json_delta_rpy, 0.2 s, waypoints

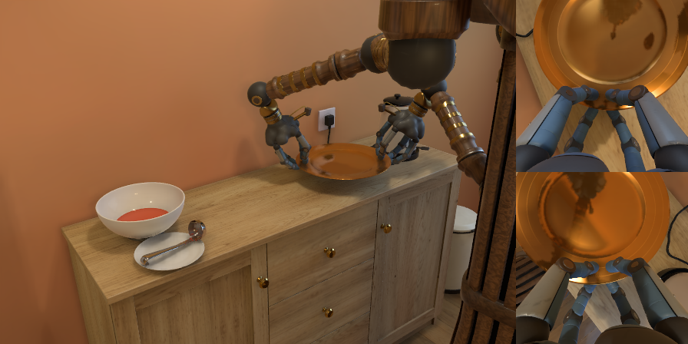R 499 -321 876, 39 29 -87, 4 -95 -30, 28, tips 0 -22 178, 23 0 179, -1 25 180, -26 0 180. L 694 -88 874, -22 -43 -88, -95 -13 29, 28, tips 0 22 179, 23 0 179, -1 -26 180, -26 0 180. Camera -401 1090 1526, 68 -61 -40, -68 -73 -3

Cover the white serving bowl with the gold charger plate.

{"right": {"position": {"x": 5.3, "y": 11.3, "z": 3.1}, "rotation": {"roll": -0.5, "pitch": 0.1, "yaw": 0.8}, "grip": 0.07, "thumb": {"thumb_x": 0.0, "thumb_y": -3.1, "thumb_z": 1.1}, "index": {"index_x": -1.1, "index_y": 0.7, "index_z": 0.1}, "middle": {"middle_x": 7.9, "middle_y": -12.0, "middle_z": -5.9}, "ring": {"ring_x": 16.5, "ring_y": -4.1, "ring_z": -7.9}}, "left": {"position": {"x": -2.1, "y": 5.5, "z": 4.1}, "rotation": {"roll": 0.0, "pitch": 0.0, "yaw": 0.1}, "grip": 0.07, "thumb": {"thumb_x": 0.0, "thumb_y": 0.1, "thumb_z": -0.1}, "index": {"index_x": 0.9, "index_y": -1.0, "index_z": 0.7}, "middle": {"middle_x": 7.5, "middle_y": 12.5, "middle_z": -6.0}, "ring": {"ring_x": 12.5, "ring_y": 4.0, "ring_z": -6.5}}}
